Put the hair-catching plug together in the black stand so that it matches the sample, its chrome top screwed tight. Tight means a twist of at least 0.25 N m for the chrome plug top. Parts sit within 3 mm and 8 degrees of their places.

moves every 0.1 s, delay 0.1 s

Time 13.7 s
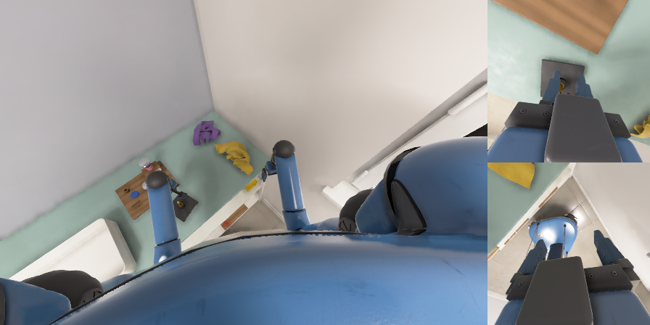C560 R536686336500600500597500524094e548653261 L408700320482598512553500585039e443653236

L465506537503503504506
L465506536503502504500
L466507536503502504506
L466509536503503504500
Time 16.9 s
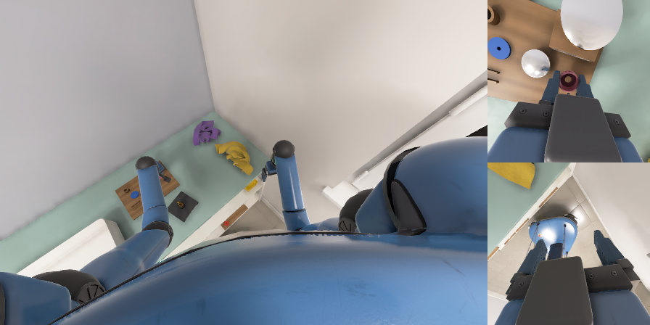C560 R536686336500600500597500524094e549653261 L383708345474594522564499577034e432648259

L533482467500508500500
L533485466499507500500
L533487467499507500500
L533488467500508500500
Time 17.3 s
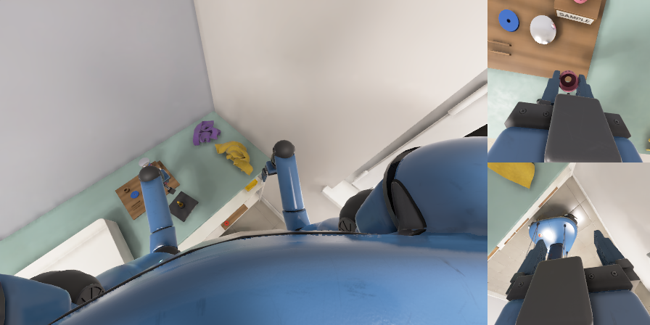C560 R536686336500600500597500524094e548653261 L398701331476594525572500569034e440652242

L533489466500508500500
L534490465499508499500
L533491466499508499500
L528496472500506500500
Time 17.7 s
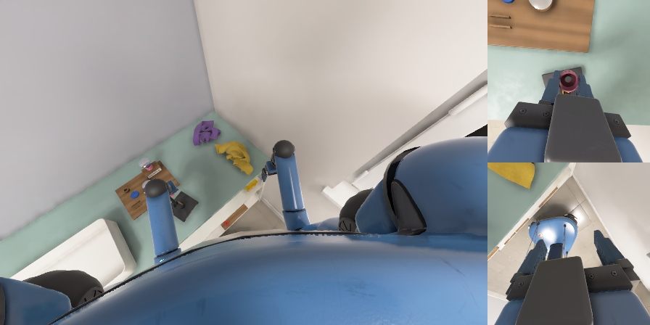C560 R536686336500600500597500524094e548653261 L411697318479594527580500561034e446653228

L521501479500504500500
L511502489
L503501497
hold
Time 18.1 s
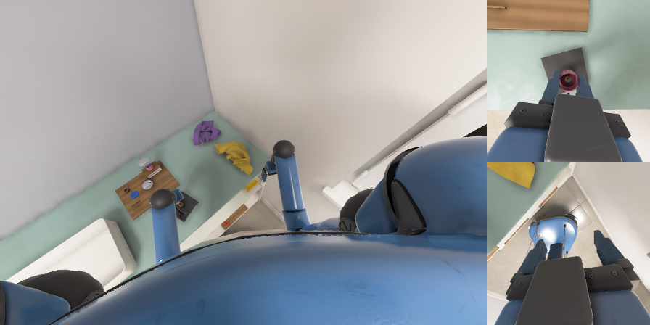C560 R536686336500600500597500524094e548653261 L418696310481594529582500557034e448651217

L500500500
hold
L500502499
L500504499
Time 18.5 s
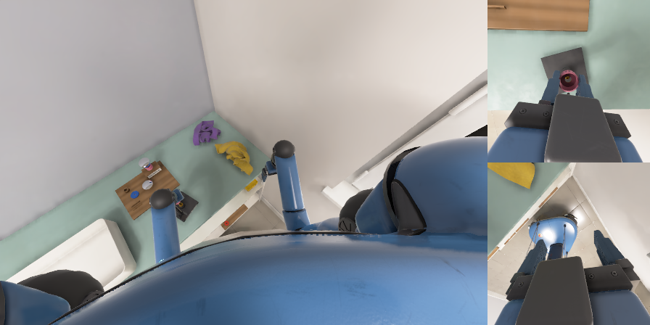C560 R536686336500600500597500524094e548653261 L418697310481594528582500557034e448651217

L500505499
L500506500
L500509500
L500510500
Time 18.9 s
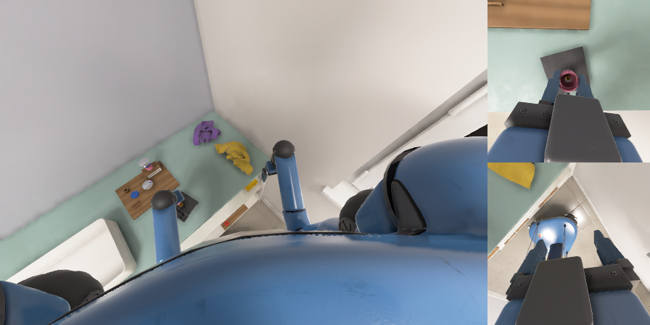C560 R536686336500600500597500524094e548653261 L418699310481594528582500557034e448651216

L500510500
L501510500
L501506500
hold
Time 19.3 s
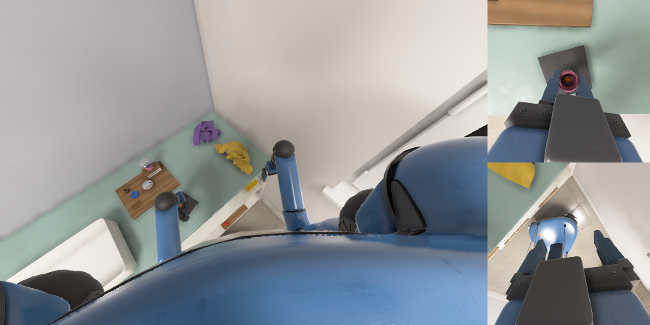C560 R536686336500600500597500524094e548653261 L418704310481594528582500557034e448651216

hold
L500511500
L500521499
L499519500
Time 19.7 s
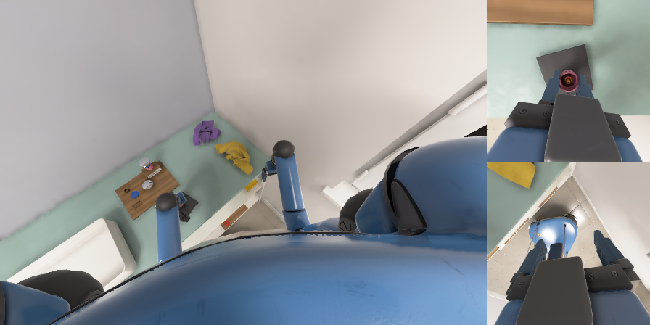C560 R536686336500600500597500524094e548653261 L418709310481594528582500557034e448651216

L500512500500500500514
L500505500
hold
hold
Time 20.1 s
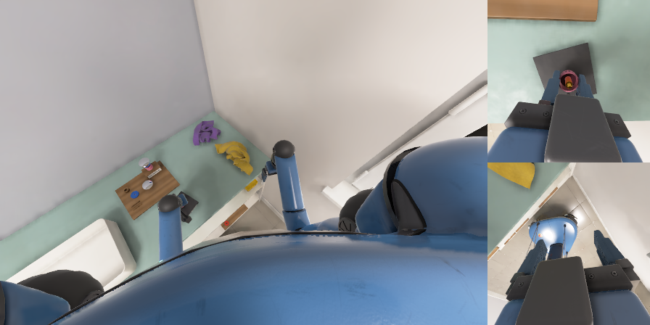C560 R536686336500600500597500524094e548653261 L418712310481594528582500557035e448651216

hold
hold
hold
hold
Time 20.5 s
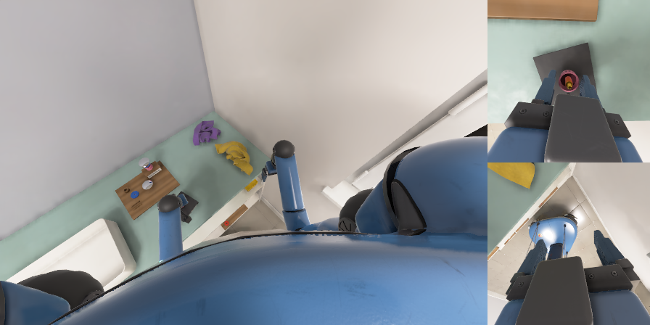C560 R536686336500600500597500524094e548653261 L418712310481594528582500557048e448651216

L500485500
L499470500
L491464502499500499500
L480466504497499497503
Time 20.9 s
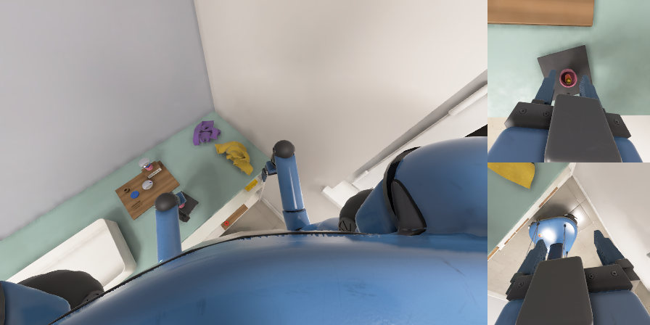C560 R536686336500600500597500524094e548653261 L416701310481594528582499557048e448651217

L465479508495499496500
L453494511494499496504
L448503512494498496500
L449507511494498496500
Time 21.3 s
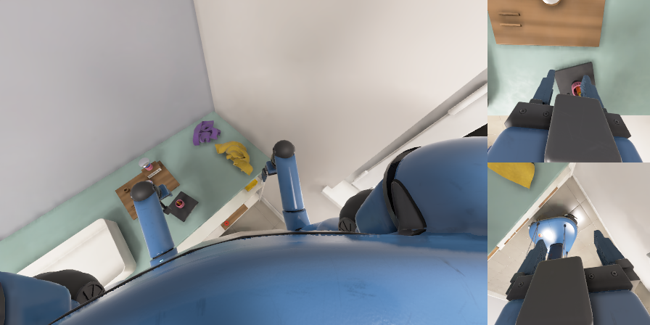C560 R536686336500600500597500524094e548653261 L398697314487597520581499558052e443653234

L449508511493498496500
L450509510493498496503
L450509510494498497500
L450510511494498497500
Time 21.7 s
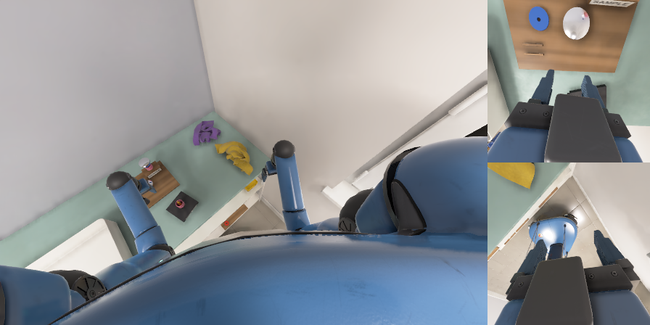C560 R536686336500600500597500524094e548653261 L375701319494599510579499561055e429650251

L451511511494498496500
L452512511495498496500
L460513509496498497500
L470513507497499499503
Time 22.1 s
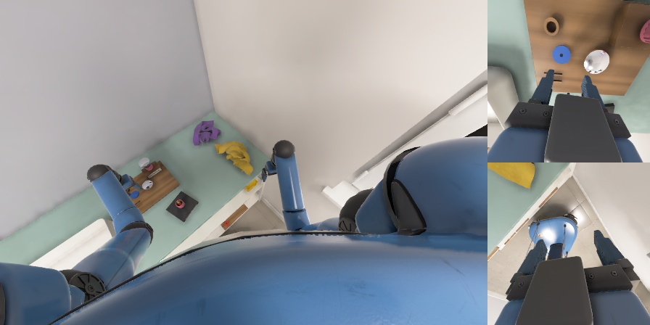C560 R536686336500600500597500524094e549653261 L357706323499600503578499563055e415642263

L484508503498499500500
hold
L501499500
hold
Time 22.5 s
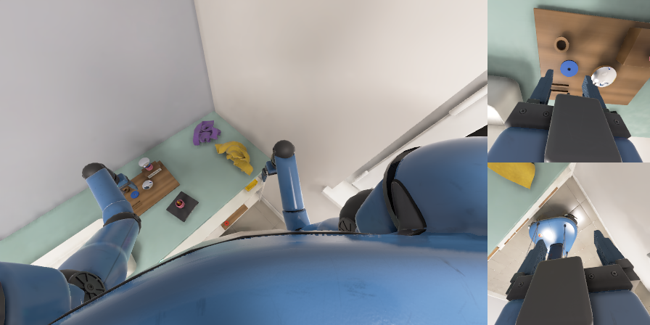C560 R536686336500600500597500524094e548653261 L351709324500600500577500564058e407636269

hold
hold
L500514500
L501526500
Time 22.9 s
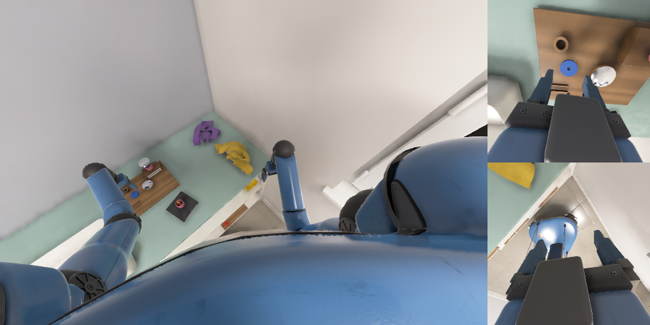C560 R536686336500600500597500524094e549653261 L351709325500600500577500564058e407636269

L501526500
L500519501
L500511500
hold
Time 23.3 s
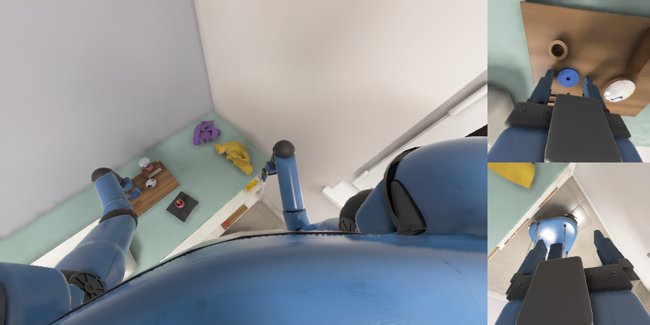C560 R536686336500600500597500524094e549653261 L351720325500600500577500564058e404633272

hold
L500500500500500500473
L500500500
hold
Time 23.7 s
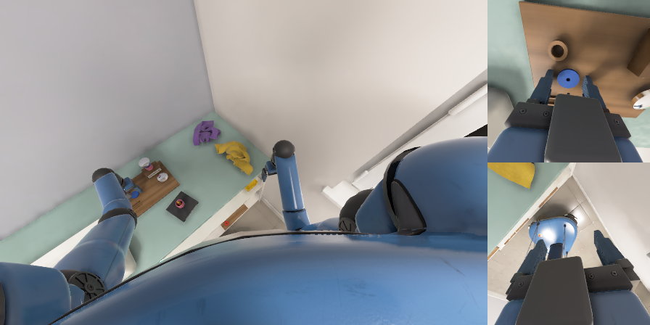C560 R536686336500600500597500524094e548653261 L351720325500600500577500564058e404633272

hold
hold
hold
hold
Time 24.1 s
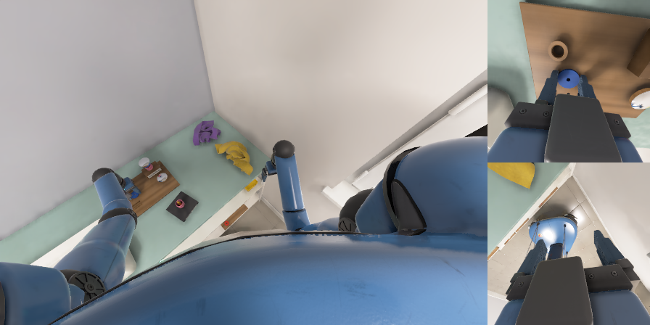C560 R536686336500600500597500524094e548653261 L351720325500600500577500564041e404633272

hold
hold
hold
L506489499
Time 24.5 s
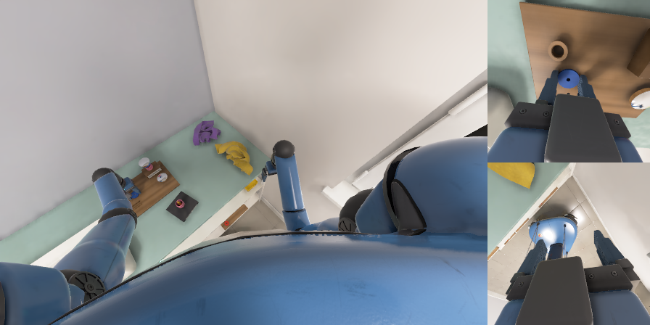C560 R536686336500600500597500524094e548653261 L351720325500600500577500564041e404633272

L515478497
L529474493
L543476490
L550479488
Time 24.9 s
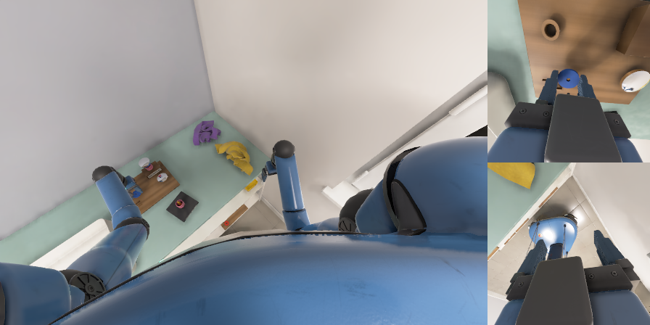C560 R536686336500600500597500524094e549653261 L363710322500600500577500564041e417643263

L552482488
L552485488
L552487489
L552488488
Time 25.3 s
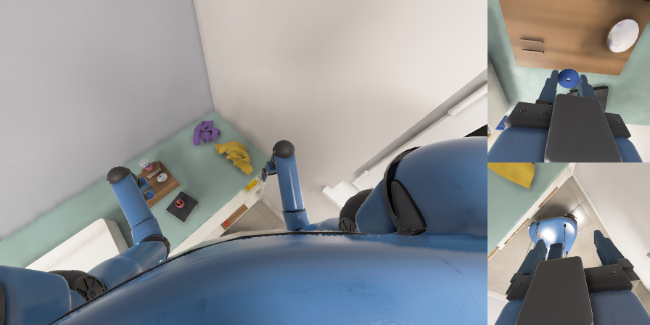C560 R536686336500600500597500524094e548653261 L386703317500600500577500564041e431650251

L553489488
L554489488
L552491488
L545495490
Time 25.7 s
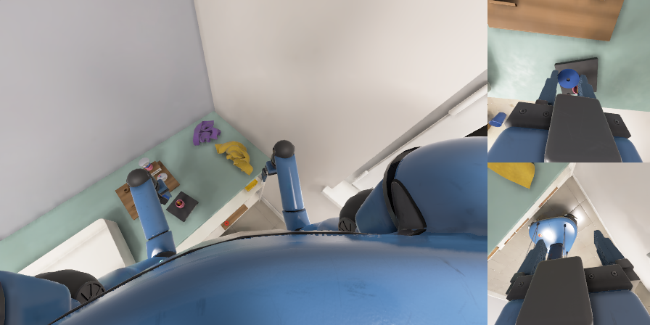C560 R536686336500600500597500524094e548653261 L406699312499600500577500564041e439652242

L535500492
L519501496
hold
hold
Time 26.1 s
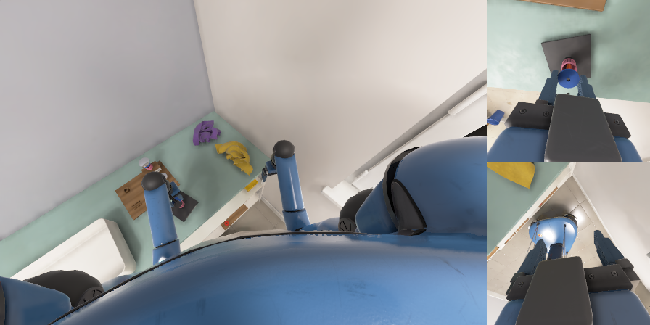C560 R536686336500600500597500524094e548653261 L418698310500600500577500564041e443653235

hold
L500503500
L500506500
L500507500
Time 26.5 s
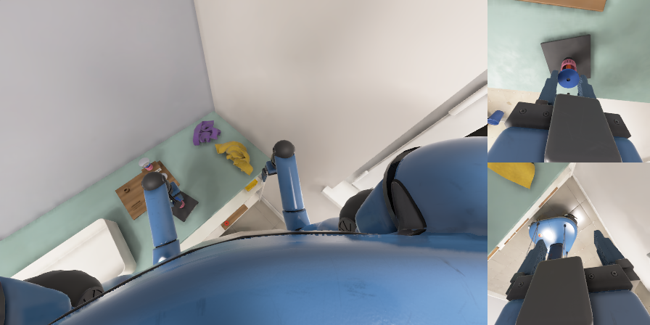C560 R536686336500600500597500524094e548653261 L418699310500600500577500564041e443653235

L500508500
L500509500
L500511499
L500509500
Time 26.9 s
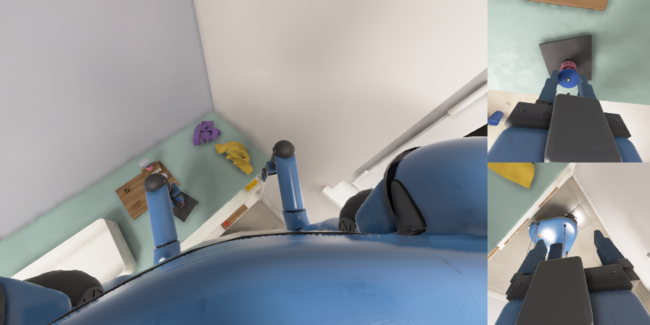C560 R536686336500600500597500524094e548653261 L418704310500600500577500564041e443653234

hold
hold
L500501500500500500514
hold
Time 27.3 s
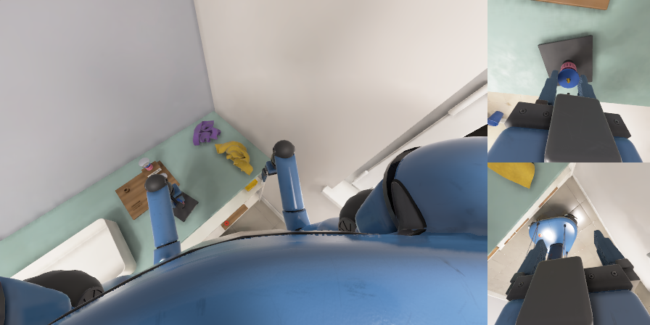C560 R536686336500600500597500524094e548653261 L418704310500600500577500564041e443653235

hold
hold
hold
hold
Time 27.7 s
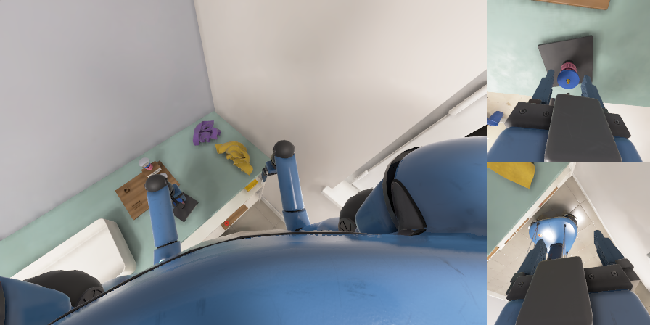C560 R536686336500600500597500524094e549653261 L418704310500600500577500564055e444653234

L500497500
L500487500
L497478502500501500503
L482485510500502500500
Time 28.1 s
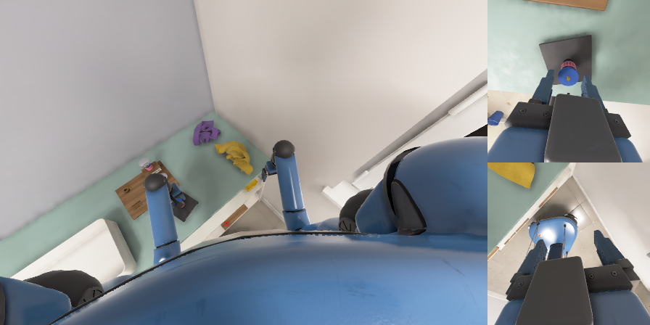C560 R536686336500600500597500524094e548653261 L418701310500600500577500564055e444653235

L466497518500503500507
L459505522500504500500
L457508523500504500503
L458509523500504500500
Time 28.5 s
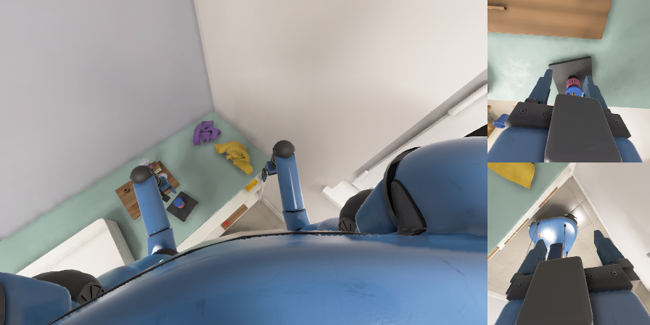C560 R536686336500600500597500524094e549653261 L401700319501600500581499559065e436651248

L458509522500505501504
L459509522500505501500
L459509522501504501503
L458510523501504501500
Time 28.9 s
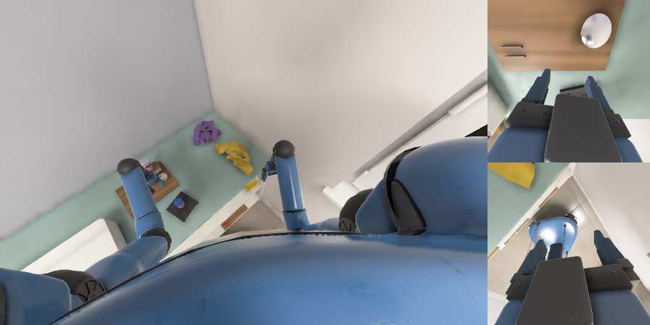C560 R536686336500600500597500524094e548653261 L385704328501600500584500554072e428648258

L460510522500504500500
L466508519500503500500
L474506514500502501500
L486503507
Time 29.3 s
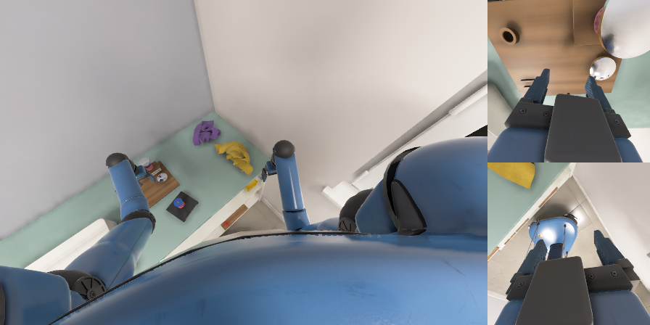C560 R536686336500600500597500524094e549653261 L369708336501600500587499550072e416639271

hold
hold
L501500500
hold
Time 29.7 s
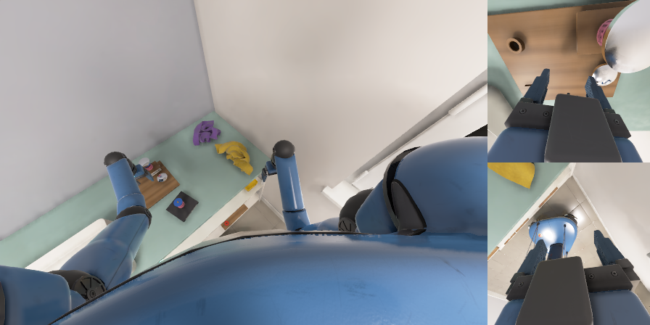C560 R536686336500600500597500524094e548653261 L366708338500600500587500549072e413637274

L504499503500496500500
L511496507500489500500
L517495511500484500500
L520497512500482500500
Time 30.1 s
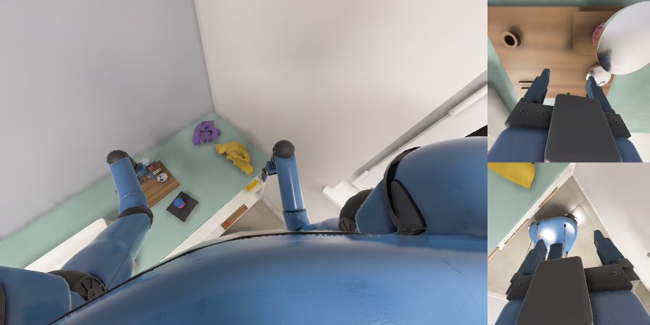C560 R536686336500600500597500524094e549653261 L370708340500600500581500559072e415637275

L522500513501481500500
L522502513501481500500
L521503513500483500500
L519503513500485500500
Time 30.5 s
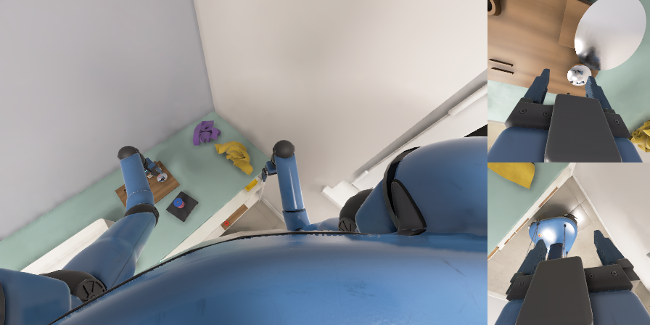C560 R536686336500600500597500524094e548653261 L379708345500600500561500579072e418637276

L514502509500490499500
L507501504500496499500
hold
hold
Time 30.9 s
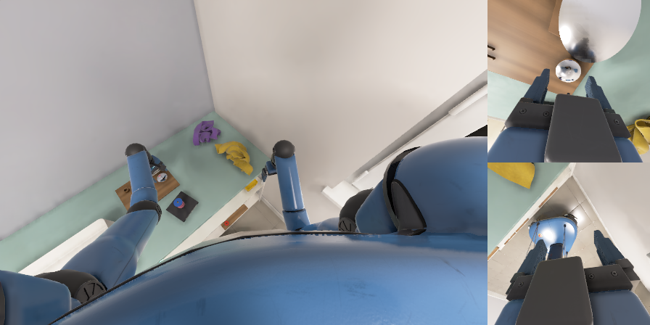C560 R536686336500600500597500524094e548653261 L384709349500600500551500586072e420636279

hold
L500510499
L500520499
L500520499
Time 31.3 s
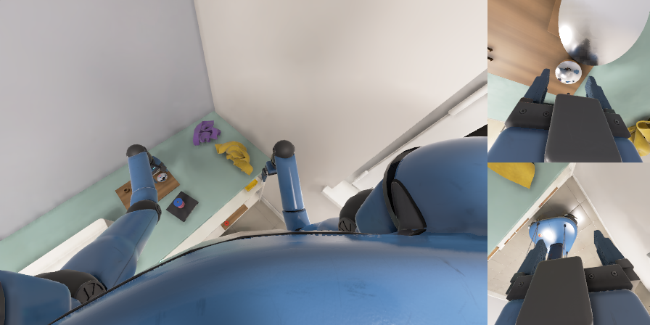C560 R536686336500600500597500524094e548653261 L384713348501600500551500586072e420636280

L500515500
L500509500
hold
hold
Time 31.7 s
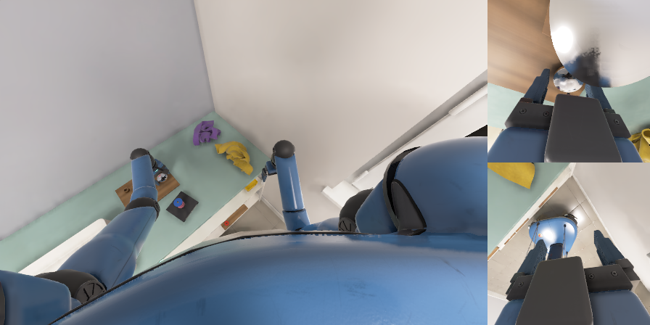C560 R536686336500600500597500524094e549653261 L384718348500600500551500586072e419635281

L500499500500500500474
hold
hold
hold
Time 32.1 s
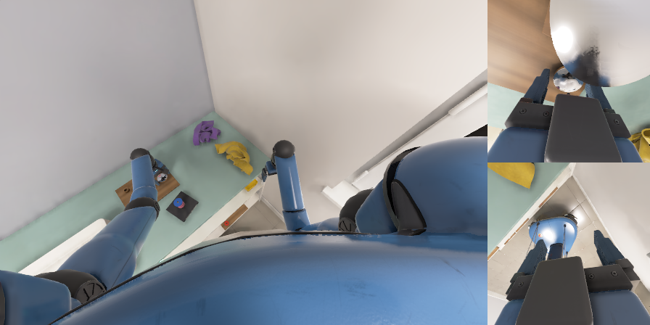C560 R536686336500600500597500524094e548653261 L384718349501600500551500586072e419635281

hold
hold
hold
hold
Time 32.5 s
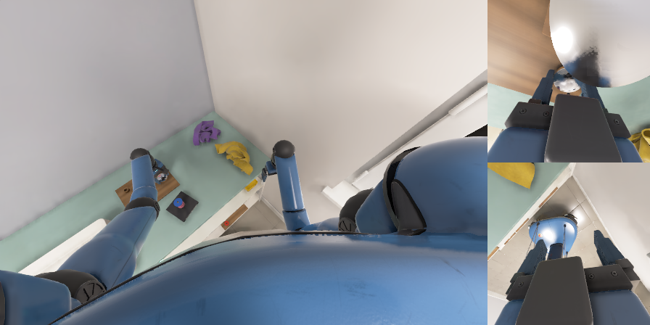C560 R536686336500600500597500524094e548653261 L384718349501600500551500586054e419635281

hold
hold
L505490494500497500500
L511481487500493500500
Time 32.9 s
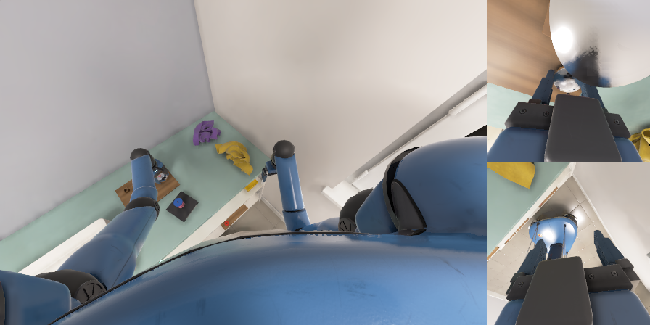C560 R536686336500600500597500524094e549653261 L385716347500600500549500587054e420636279

L520476477500489500500
L528474469500486500500
L532474464500484500500
L532475463499484499500
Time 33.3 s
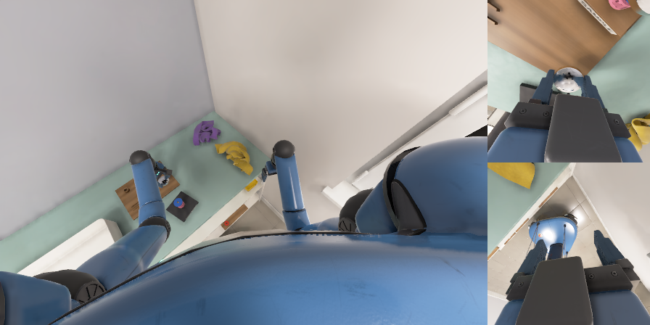C560 R536686336500600500597500524094e548653261 L396705336500600501531499595054e430646263

L532477464499484499500
L532479464499484499500
L532481462499484499500
L532485463499484500500
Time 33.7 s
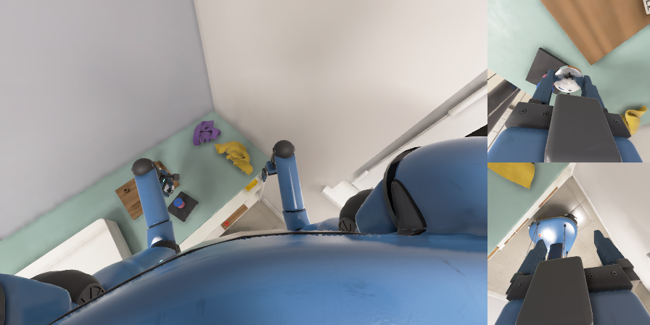C560 R536686336500600500597500524094e549653261 L408696321500600501510499599054e437651250

L527496469499487500500
L520506477500491499500
L511506488500495499500
hold
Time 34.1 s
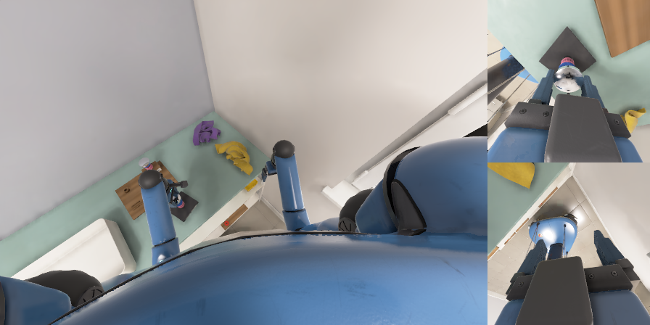C560 R536686336500600500597500524094e548653261 L418696310501600500493500600054e443653235

hold
hold
hold
L500503499
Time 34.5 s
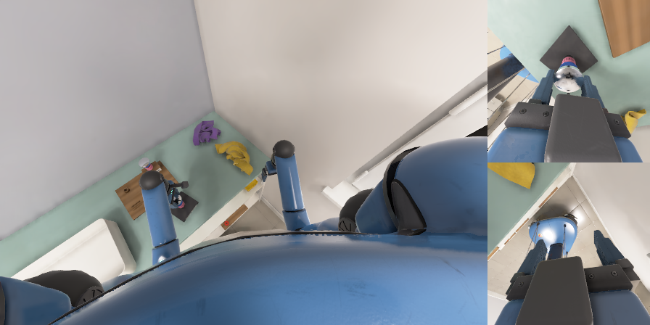C560 R536686336500600500597500524094e549653261 L419696309501600500493500600054e443653235

L500507500
L500510500
L500510500
L500506500
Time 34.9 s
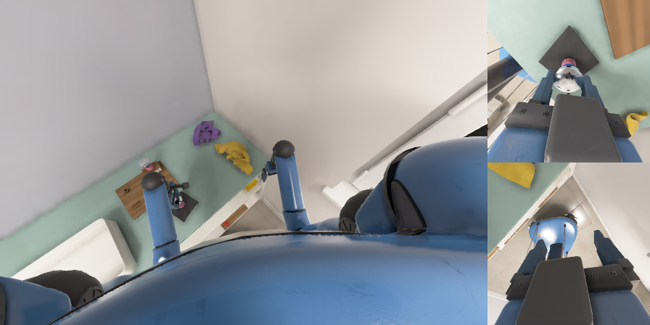C560 R536686336500600500597500524094e548653261 L418699310501600500493500600054e443653235

hold
hold
L500502500500521500500
L500502500500543500500
